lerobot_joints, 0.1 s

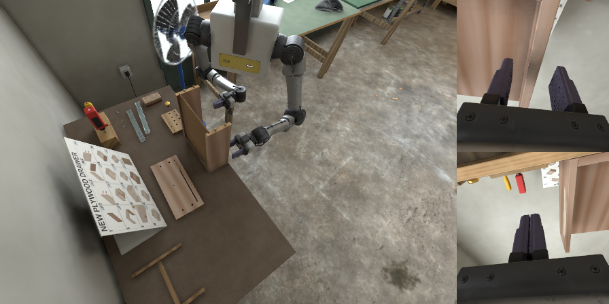R joints -28 8 -62 120 -111 -98 81, 180 -93 819, 76 -65 -1, 65 76 0, 0. L joints 3 22 -26 118 40 -20 -17, 483 78 870, 76 -65 0, 65 76 0, 50. Torso joints 282. Base. Camera 1007 170 1700, -52 -10 -85, -27 96 5
{"right_j1.pos": -27.5, "right_j2.pos": 8.3, "right_j3.pos": -61.9, "right_j4.pos": 119.6, "right_j5.pos": -111.2, "right_j6.pos": -97.5, "right_j7.pos": 81.3, "right_grip.pos": 0, "left_j1.pos": 2.8, "left_j2.pos": 22.0, "left_j3.pos": -26.3, "left_j4.pos": 118.1, "left_j5.pos": 40.1, "left_j6.pos": -20.0, "left_j7.pos": -16.9, "left_grip.pos": 53, "t1.pos": 282.4, "forward.pos": 0.0, "left.pos": 0.0, "turn_left.pos": 0.0}

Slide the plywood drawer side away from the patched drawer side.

{"right_j1.pos": -27.5, "right_j2.pos": 8.2, "right_j3.pos": -61.9, "right_j4.pos": 119.5, "right_j5.pos": -111.2, "right_j6.pos": -97.5, "right_j7.pos": 81.4, "right_grip.pos": 5, "left_j1.pos": 5.4, "left_j2.pos": 19.7, "left_j3.pos": -27.2, "left_j4.pos": 115.3, "left_j5.pos": 39.4, "left_j6.pos": -20.7, "left_j7.pos": -17.0, "left_grip.pos": 53, "t1.pos": 282.4, "forward.pos": 0.0, "left.pos": 0.0, "turn_left.pos": 0.0}
